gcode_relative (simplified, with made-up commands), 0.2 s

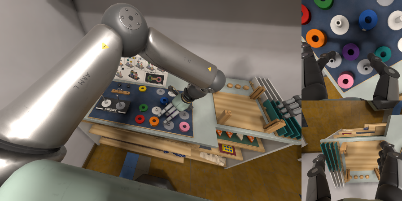R 472 -505 240, 0 0 -100, 0 100 0, 126, tips 0 -75 145, 23 74 147, 0 74 147, -23 74 147. L 520 -35 73, 20 28 -94, 81 -59 0, 77, tips 0 48 145, 23 -97 134, 0 -47 146, -23 -98 133. Base. Head 12 50. Camera 130 12 595, 63 13 -77, 20 -98 0

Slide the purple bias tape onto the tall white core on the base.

T2 G91 G1 X-1.3 Y0.2 Z-11.3 A0.0 B0.0 C0.0 S68.3
T2 M100 (thumb) 0.0 -3.0 0.0
T2 M100 (middle) 0.0 3.0 0.0
